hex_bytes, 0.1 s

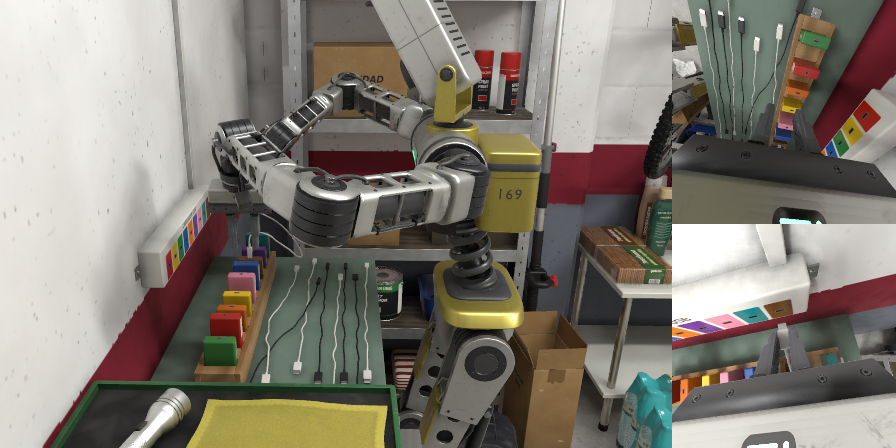R -265 476 1397, -64 77 1, 2 0 100, 15. L -170 436 1056, 0 99 17, -100 -1 2, 27. Base. Camera 703, 0 35 93, 100 0 0

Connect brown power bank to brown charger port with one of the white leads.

800800800800800800FEE800800800800800800C0C800800800
